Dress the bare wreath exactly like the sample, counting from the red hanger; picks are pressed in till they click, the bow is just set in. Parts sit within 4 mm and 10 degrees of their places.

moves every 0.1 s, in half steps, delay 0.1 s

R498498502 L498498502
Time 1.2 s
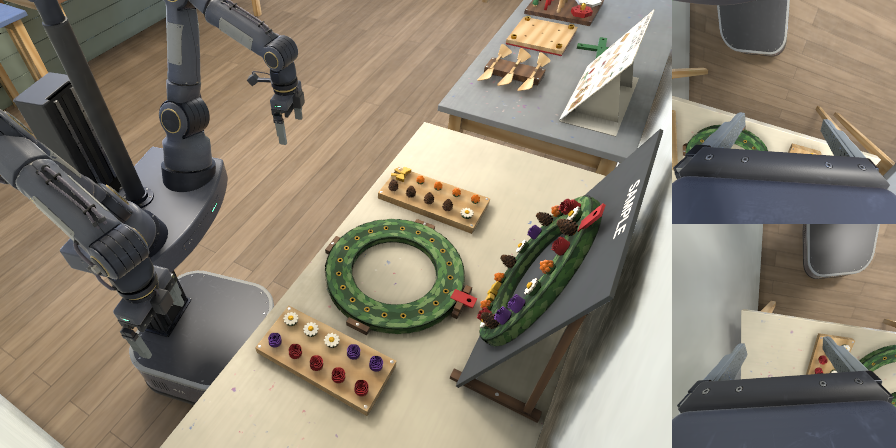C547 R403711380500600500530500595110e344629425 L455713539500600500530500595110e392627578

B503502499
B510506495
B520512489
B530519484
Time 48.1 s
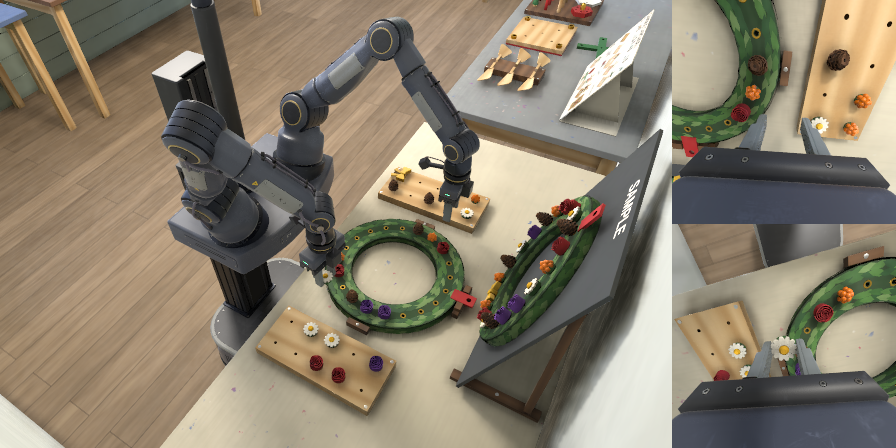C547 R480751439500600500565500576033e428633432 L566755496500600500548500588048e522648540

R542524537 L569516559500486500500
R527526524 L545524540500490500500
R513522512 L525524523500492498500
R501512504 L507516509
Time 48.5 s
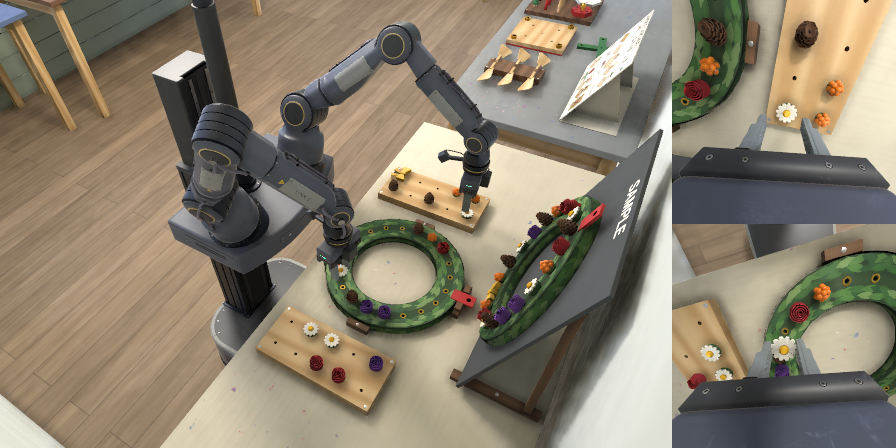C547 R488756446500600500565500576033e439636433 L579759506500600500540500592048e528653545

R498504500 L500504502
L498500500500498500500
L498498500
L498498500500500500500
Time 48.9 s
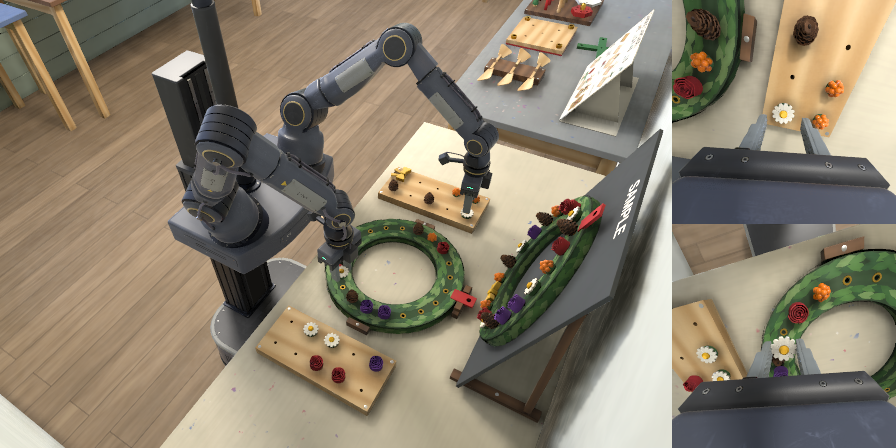C547 R488757446500600500565500576033e441637433 L580760507500600500538500593048e529655544

hold
hold
L496498498
hold
hold
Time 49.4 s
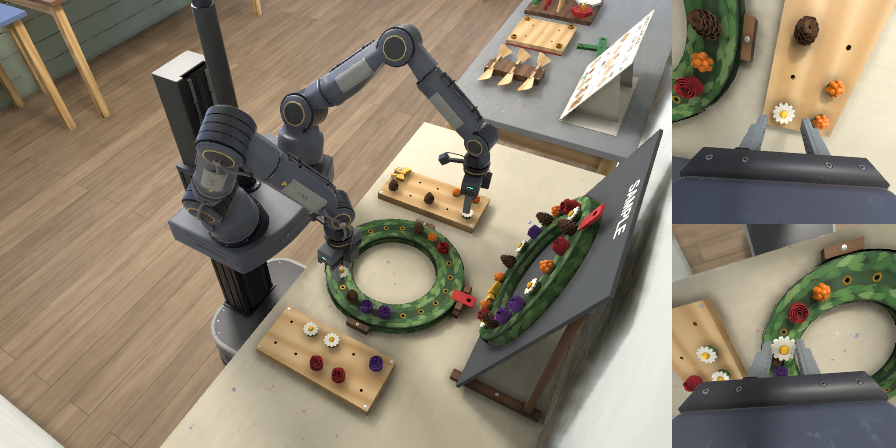C547 R489757446500600500565500576033e441637433 L579760506500600500538500592048e529655544

L498498500
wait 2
R496522500 L500516502
R498542500 L500532502
R498544502 L500542502
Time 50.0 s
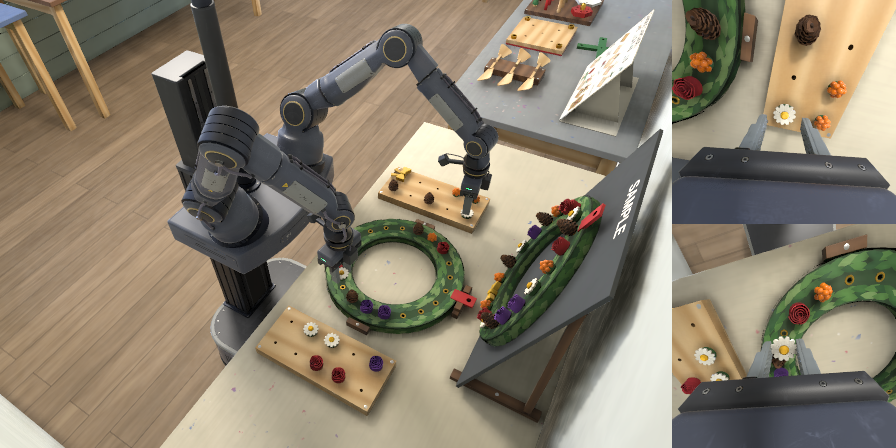C547 R488760446500600500565500576033e442638433 L579762506500600500538500592048e529655544

R498536502 L498538500
R496532501 L498526502
R498530500 L498514502500500500474
R498524500
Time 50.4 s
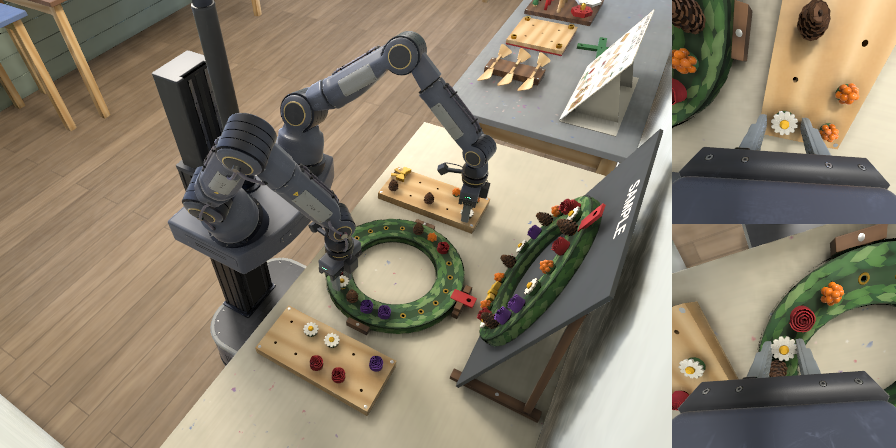C547 R488768446500600500565500576033e449642433 L580769506500600500538500592048e532659542

R498518500
R498512500 L498498500
R498514500
hold
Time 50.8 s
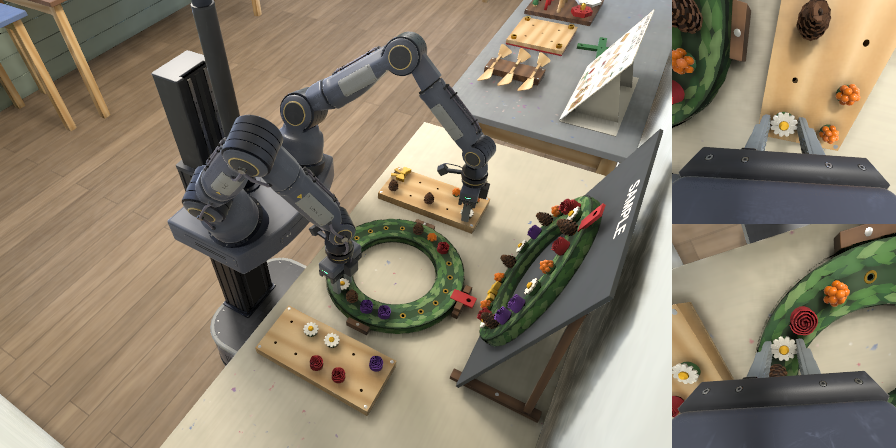C547 R488770446500600500565500576033e452643433 L579770506500600500538500592035e532660542

hold
hold
R498512500
hold
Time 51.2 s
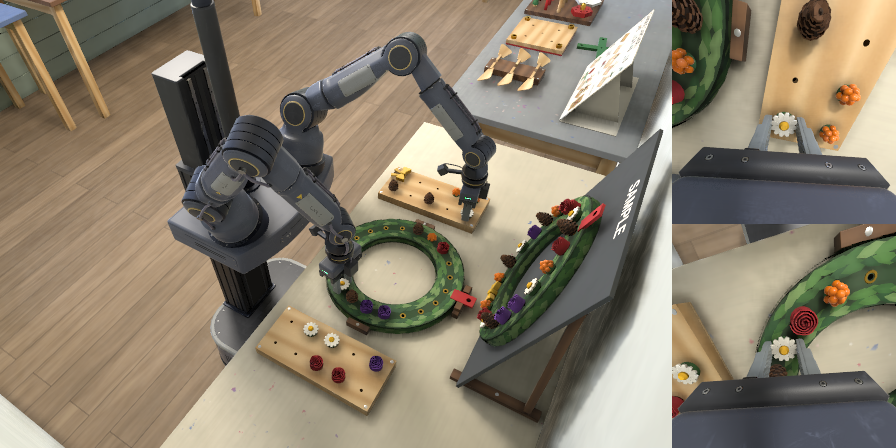C547 R488770446500600500565500576033e452643433 L579770506500600500538500592034e532660542

hold
R498506500 L498486500
R498500500500500500515 L498468500
L498442500
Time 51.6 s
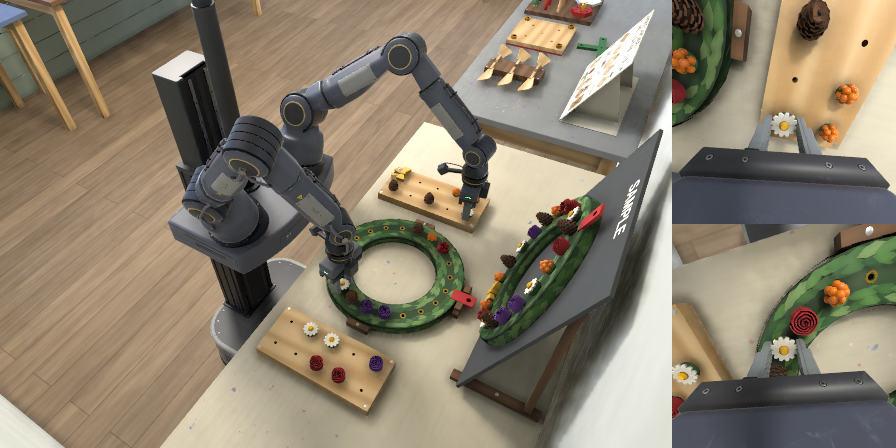C547 R488771446500600500565500576033e452643433 L580768506500600500538500592034e532659542

R498498500 L492424501
R498496500 L468424496
R498492500 L439438490e459450519
R498480502 L413462487
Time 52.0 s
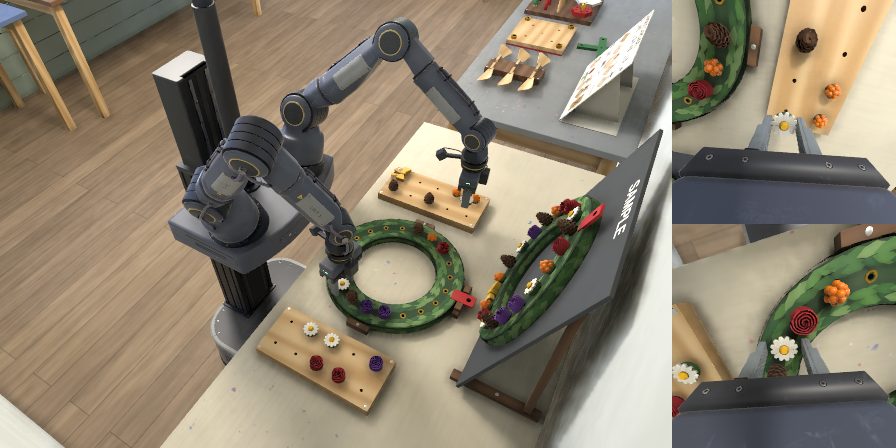C547 R488770445500600500565500576048e452643433 L576754506500600500538500592034e526651545

R498464500 L401484484
R493440493 L399498484
R488426480500498500500 L397500483
R470440450500492500500 L397498485
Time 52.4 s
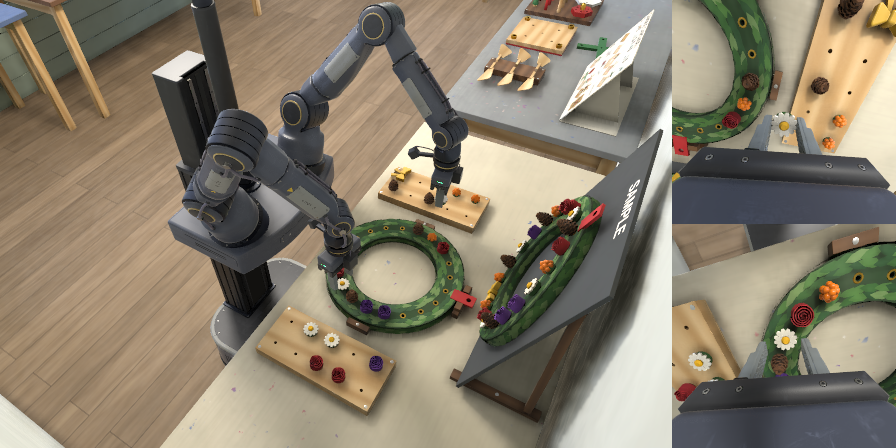C547 R488761444500600500565500576048e445639433 L556751503500600500538500592034e517642547

R452468417500486500500 L397498483
R440490400500480500500 L397498483
R440498398500476500500 L397500483
R445508407500474500500 L407510487
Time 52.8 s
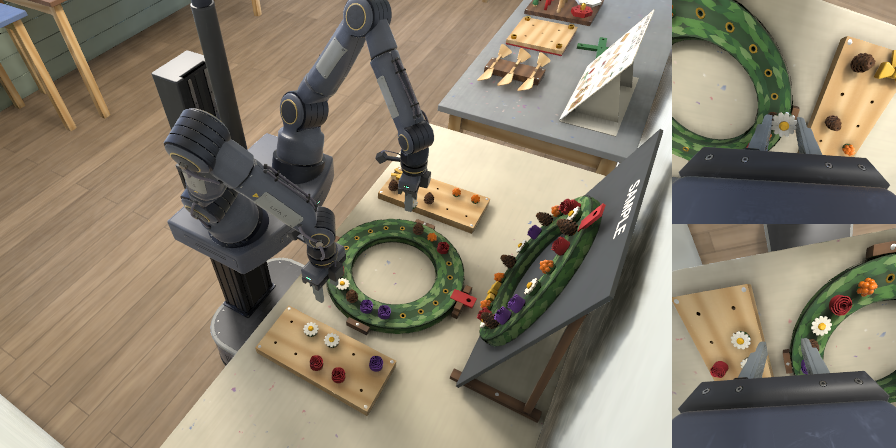C547 R478755428501600500556499583048e429636429 L535751499500600500538500592034e509636546

R452514416498474500500 L419522488
R467522444498476502500e485516472 L448528494
R482524470498482502500 L474526497
R493518491500490500500 L490518501
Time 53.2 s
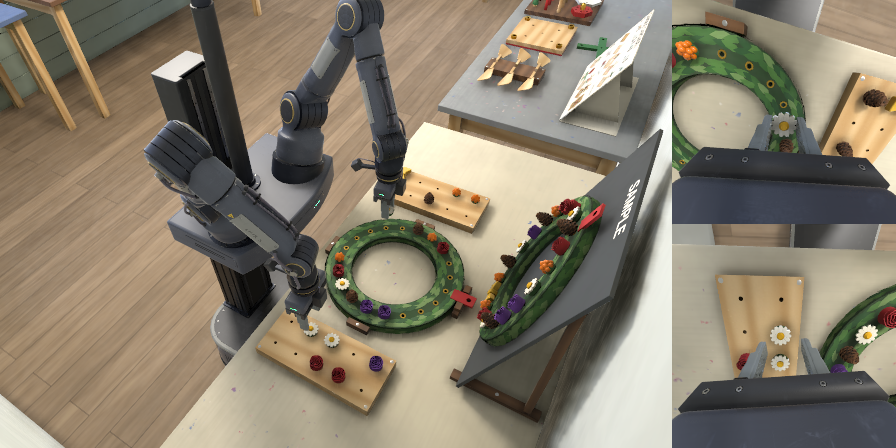C547 R469758413500600500541500591048e422638423 L520756497500600500538499592034e504634542

R498504500
hold
hold
hold
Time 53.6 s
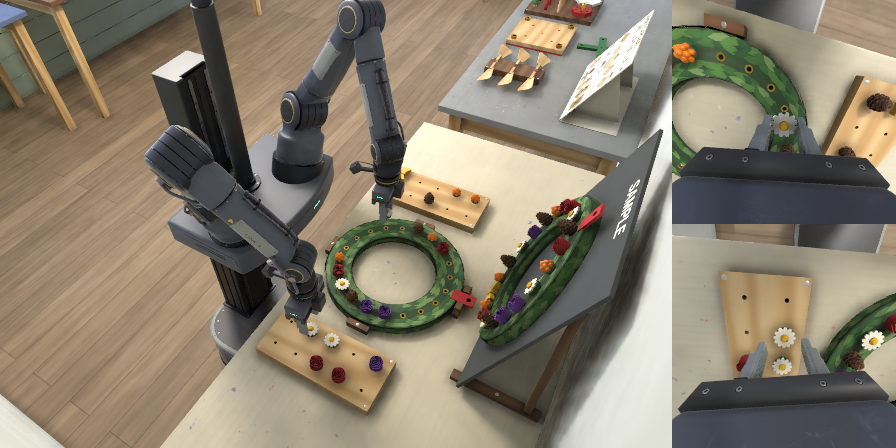C547 R469760412500600500538499592048e422639422 L520757497500600500538500592034e505635541

hold
L502500502
R500500502
hold
R500498502
R500498502
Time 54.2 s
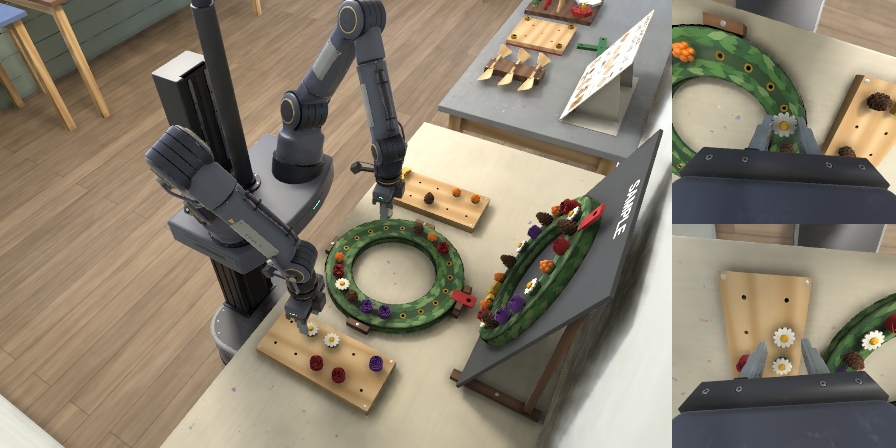C547 R469760412500600500538499592048e422639422 L520757497500600500538500592034e505635541

hold
R500508502 L500510502
R500524502 L500530504
R500538502 L500542502
R500540502 L498540502
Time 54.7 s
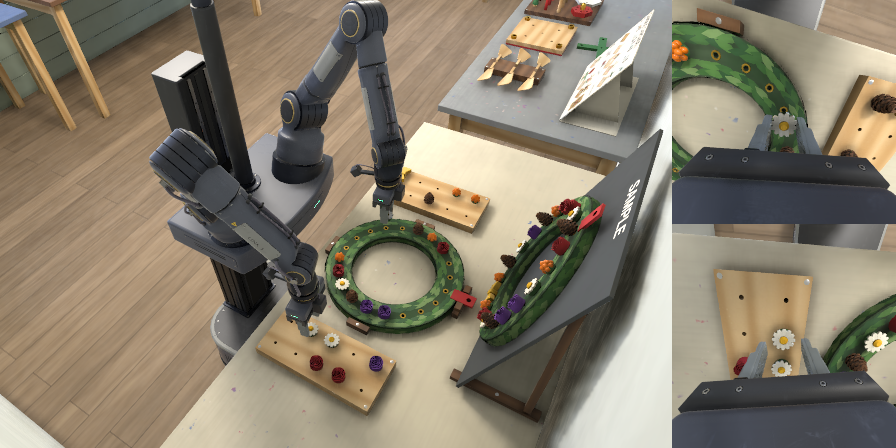C547 R469763412500600500538499592048e424640420 L520761498500600500538500592034e506636539

R500532502 L498532502
R498520502 L498530502
R498508502500500500474 L500528502
L500522502
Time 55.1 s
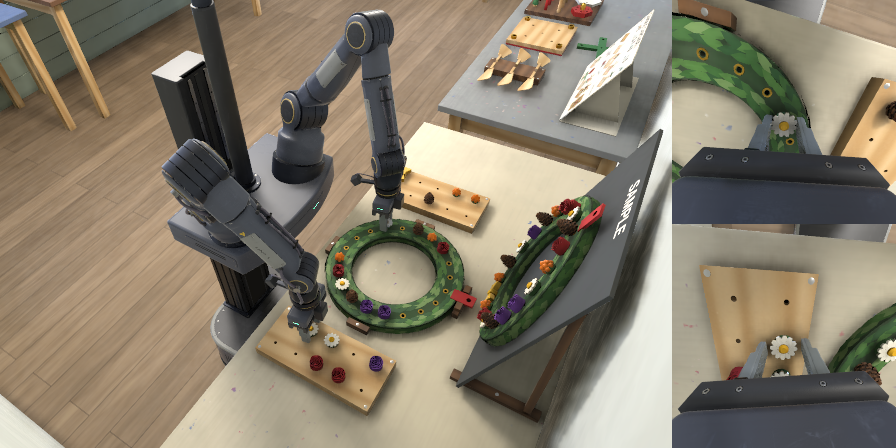C547 R469770412500600501538499592048e429644418 L520769497500600500538500592034e509640533

L500514502
L500512502
R500500500 L500512502
hold
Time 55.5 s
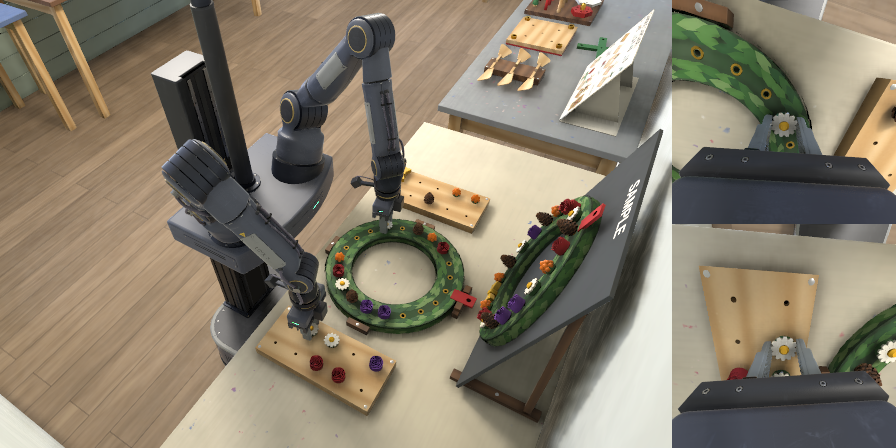C547 R469770412500600501538499592033e429644417 L520770497500600500538500592034e510641530

hold
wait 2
R500488502 L500506502
R498474502 L500502502500500500515
R498450502 L498500502
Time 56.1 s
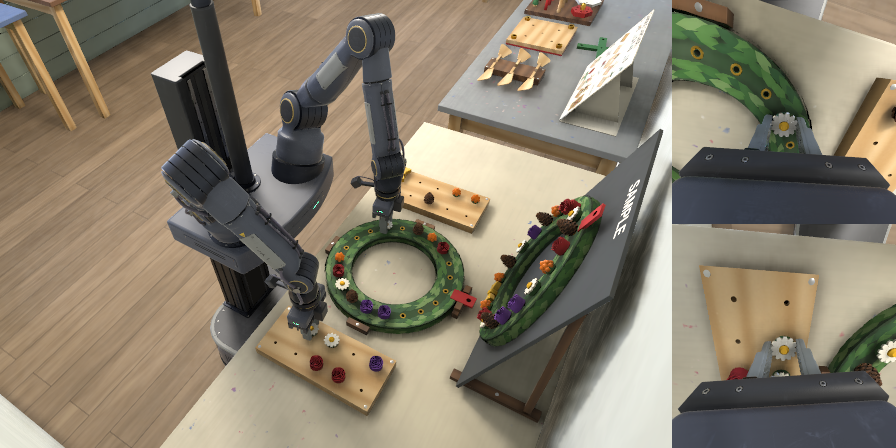C547 R469769412500600501538499592033e429644418 L520770497500600500538500592033e510641531

R500436502
R517428506 L498496502
R535436510 L500492502
R559456513 L500482502
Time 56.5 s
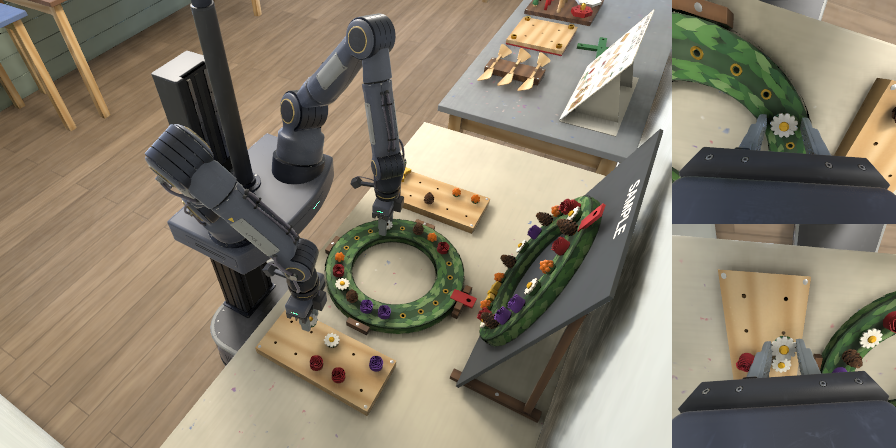C547 R470757412500600501538499592033e421638423 L520770497500600500538500593048e510641530

R574478517 L500470502
R584494518 L500446502
R584498518 L501430510500500500496
R584498518 L505438541500496500500
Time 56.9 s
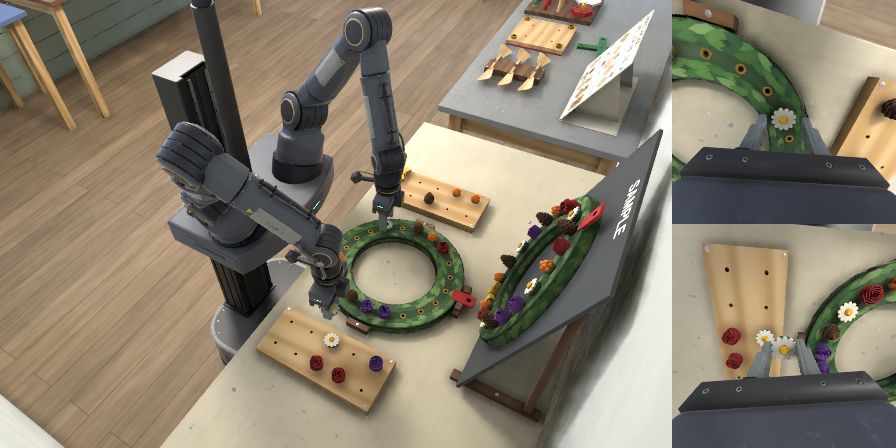C547 R485751415500600501538499592033e428639423 L520764498500600500538500593048e508638535

R582498518 L511462576500490500500
R584500518 L517482595500484500500
R586500519 L518492601500480500500
R582500518 L518500599500480500500
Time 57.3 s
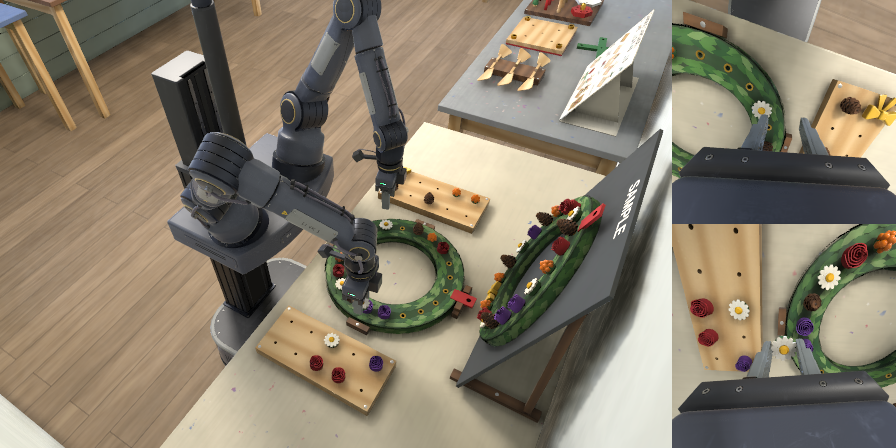C547 R503751418500600501538499592033e441644422 L523755510500600500532500595044e502632551

R582502518 L518502601500478500500
R575510515 L515508591502480500500
R565522514e554542501 L512518580502480500500
R541526509 L507524555502482500500
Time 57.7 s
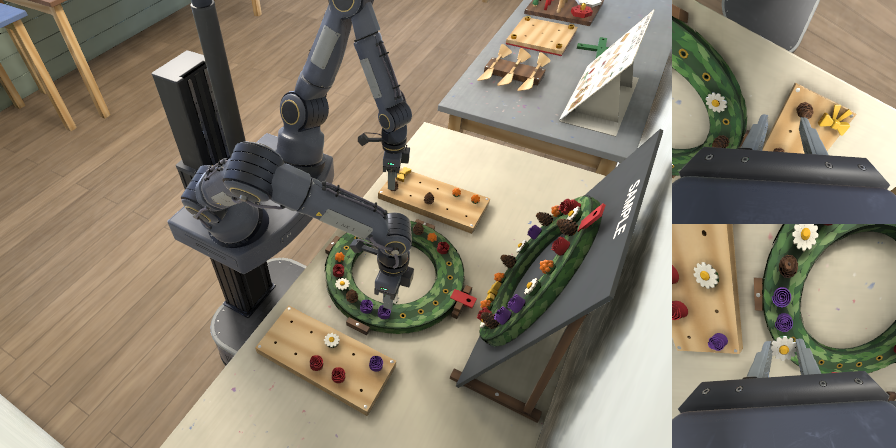C547 R520752422500600501538499592033e454651424 L527755530500600500518500598044e499631562

R520524504 L505524529500486500500
R506512501 L501514510
hold
R498500500
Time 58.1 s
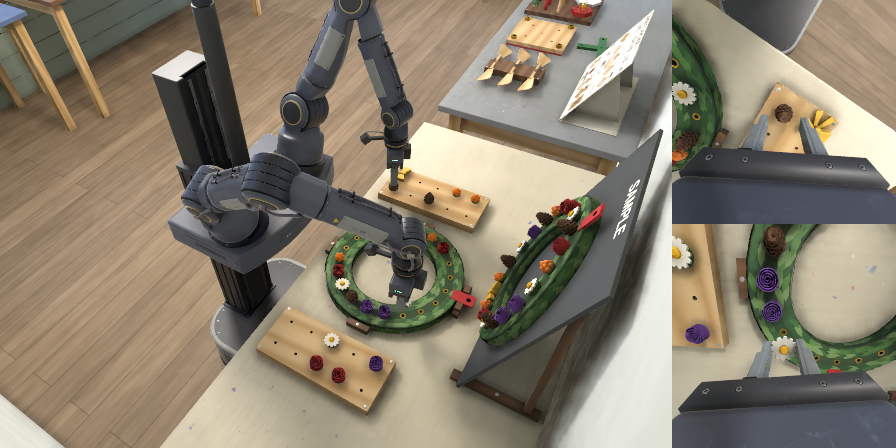C547 R526757423500600501538499592033e460656424 L528760538499600500508500600044e502632563

hold
hold
hold
R496498500
R496498498 L498500498
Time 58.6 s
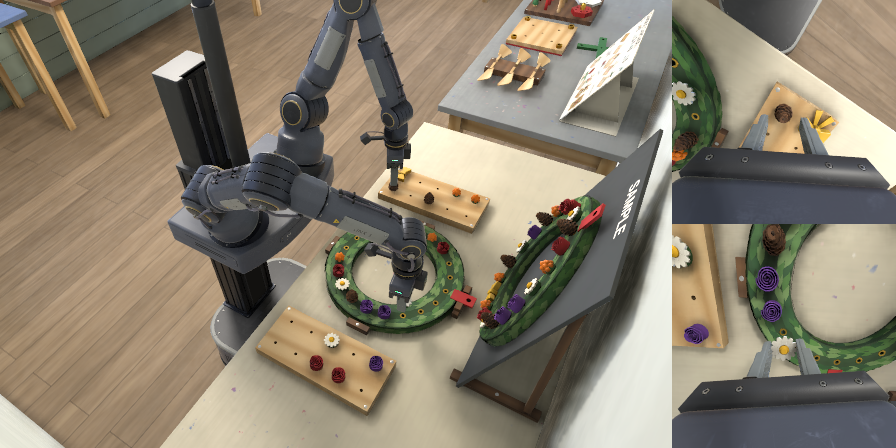C547 R526757423500600501538499592033e460656424 L528760538500600500508500600044e502632563

hold
R498498500
hold
hold
R498520502 L498514502
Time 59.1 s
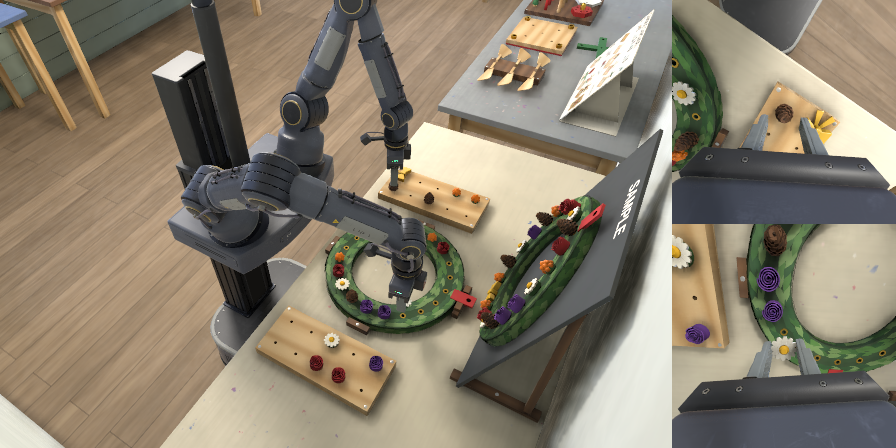C547 R526757423500600501538499592033e459656423 L528760538500600500508500600044e502632563

R498540502 L498532502
R498544500 L498542502
R498534500 L498538500
R498530500 L496526500
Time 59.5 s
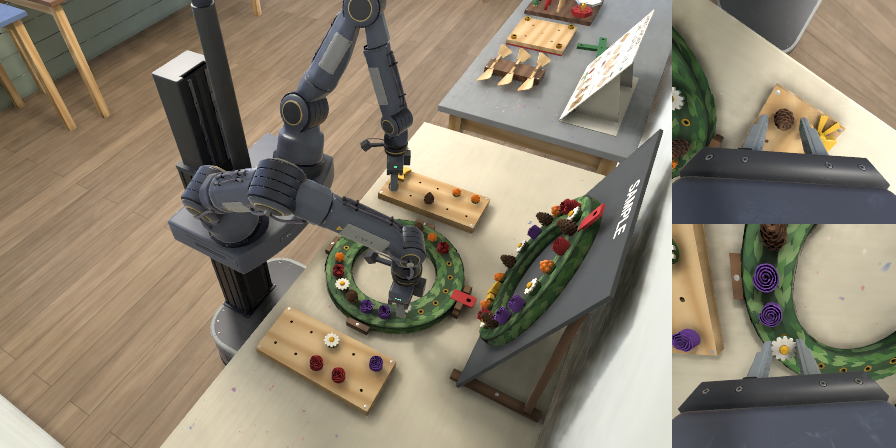C547 R526764423500600501538499592033e462659423 L528767538500600500508500600044e507634559

R498530502 L498514500500498498474
R498524500
R498518500
R498514500 L498498502
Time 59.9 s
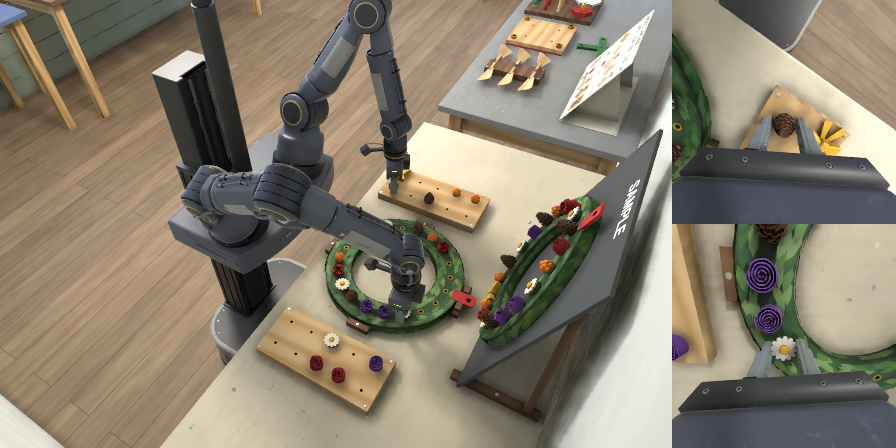C547 R526770423500600501538499592033e464662422 L528770538500600500507500600031e511637555

R498516500
R498518500
hold
hold
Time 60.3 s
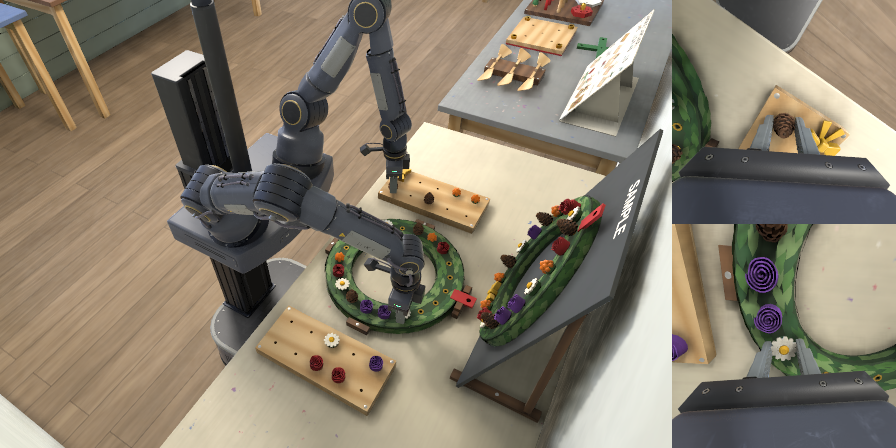C547 R526770423500600500538499593033e464663422 L528770538500600500507500600030e511637555

hold
R496506500 L498490500
R496500500500500500515 L498478500
R496498500 L496462500e467482536
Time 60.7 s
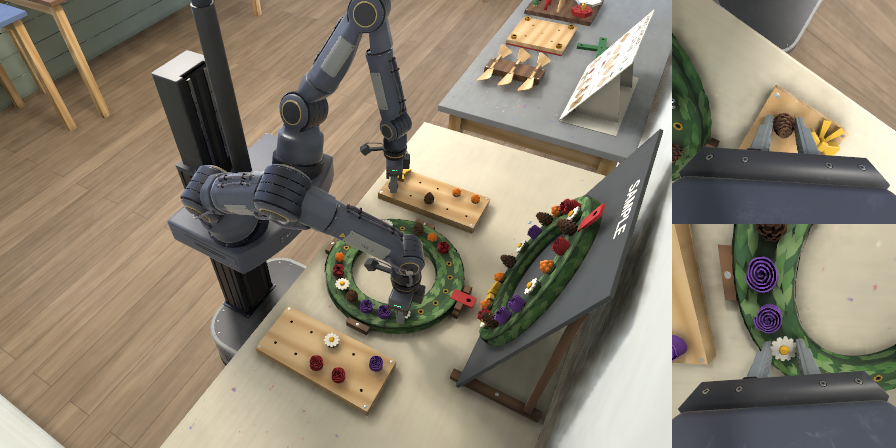C547 R526770423500600501538499592033e464663422 L528769538500600500507500600030e510636555

L496448500
R498496502 L496440500
R498492502 L495438491
R498480500 L487448474
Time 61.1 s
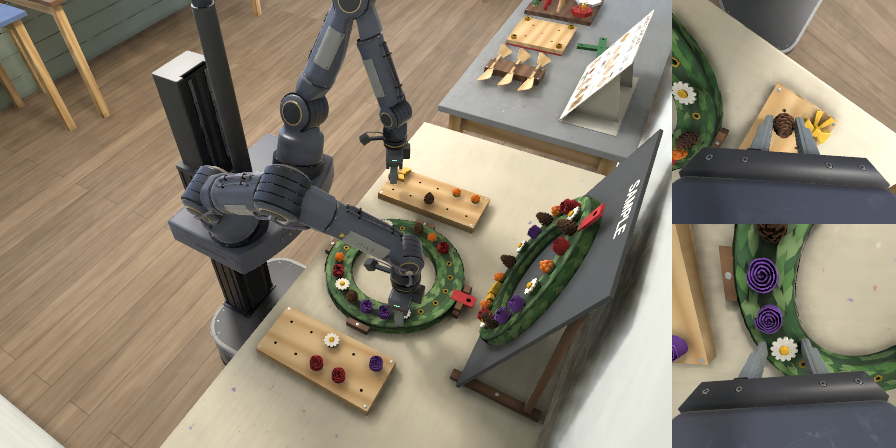C547 R526770423500600501538499593048e464663422 L528758537500600500507500600030e501632564

R498466500 L479462455
R494442497 L475480444
R487428488 L471490440
R464440465500492500500 L471496440
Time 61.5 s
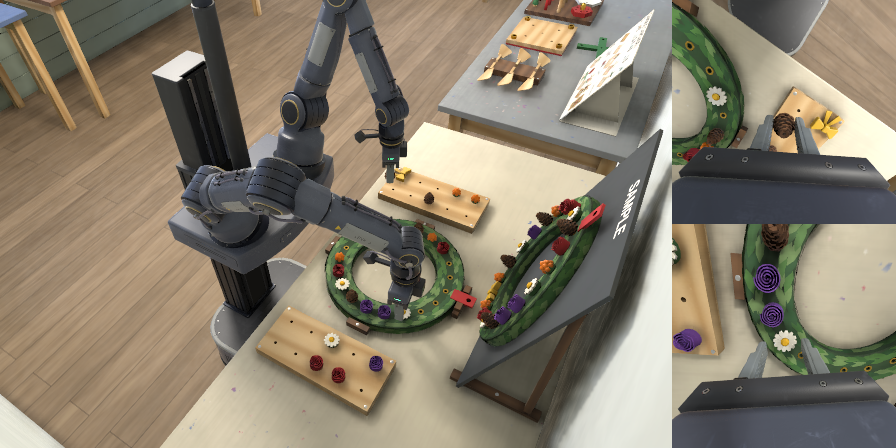C547 R525761422500600500538499593048e461659423 L524751528500600501507499600030e495629565

R439464440500484500500 L471498438
R425484424500474500500 L471500438
R423494422500470500500 L469500438
R423500420500466502500e436498460 L469500438
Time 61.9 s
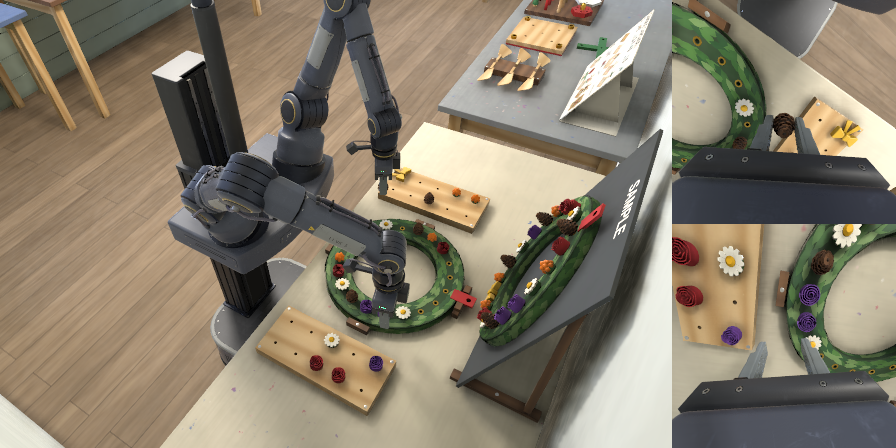C547 R513755410501600500525499597048e450653419 L518751515500600501507499600030e497629558

R423500422500466502500 L471500440
R423500422500466500500 L471502440
R423500424500466500500 L473506440
R428506429498466500500 L474514446
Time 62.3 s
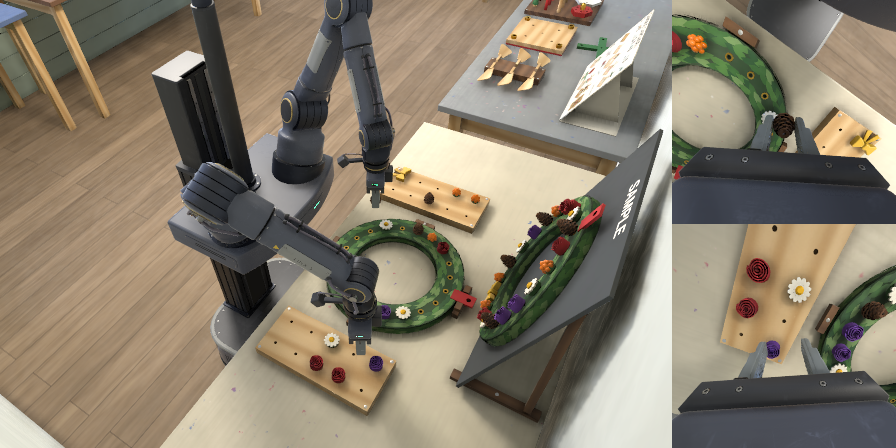C547 R497755393500600501501499600048e437652412 L512752503500600501507499600030e498630549

R439514438498468500500 L479524457
R459522459500474500500 L487526474
R476524479500480500500 L495520489
R491514495500488500500 L498510498
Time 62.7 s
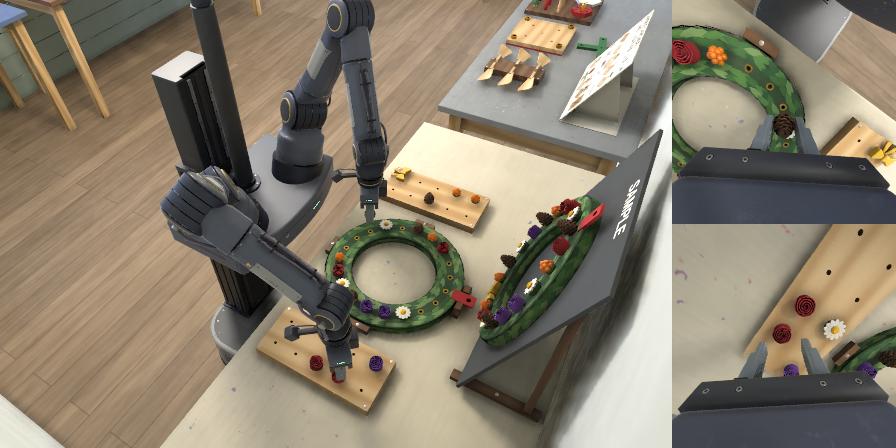C547 R486759382500600501480499598048e428653408 L508756495500600501507499600030e499632538

hold
R500498502
hold
hold
hold
